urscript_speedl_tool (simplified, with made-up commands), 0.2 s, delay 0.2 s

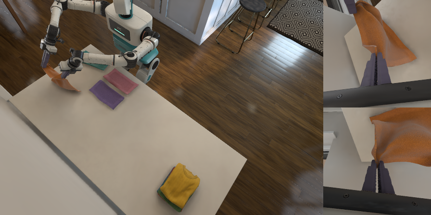R -726 1132 905, -41 76 -51, 68 -12 -72, 6. L -566 1117 810, -60 80 2, 70 52 49, 3. Base. Camera 2128, 8 88 47, 100 -9 0

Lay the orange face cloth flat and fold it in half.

right: speedl(in_tool([0.019, -0.007, -0.093, -0.09, 0.01, -0.06]), a=5)
right: rq_move(246)
left: speedl(in_tool([0.038, 0.019, -0.059, -0.06, 0.13, -0.25]), a=5)
left: rq_move(254)
set_base([0.000, 0.000, 0.00])
